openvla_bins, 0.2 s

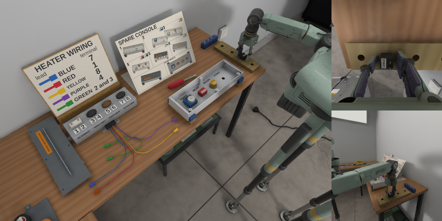R 463 -328 1352, 3 59 81, -65 -60 46, 49. Base. Camera 960, -2 -59 -81

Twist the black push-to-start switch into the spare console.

128 128 128 129 127 129 45 128 128 128
